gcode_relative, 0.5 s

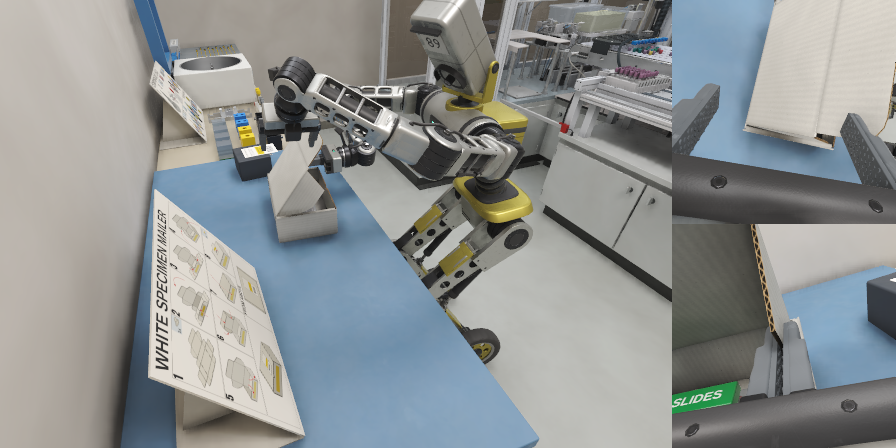R 519 -61 891, 100 1 -1, 1 -100 -2, 2. L 557 156 1051, 9 -58 -81, -100 -7 -6, 100. Base. Camera 593 960 1399, -14 -80 -59, -98 19 -3

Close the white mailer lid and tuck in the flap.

T1 G91 G1 X0.0 Y0.0 Z0.0 A0.0 B0.0 C0.0 S0.3
T2 G91 G1 X-25.4 Y-74.5 Z-18.8 A9.4 B-0.3 C-1.3 S95.2
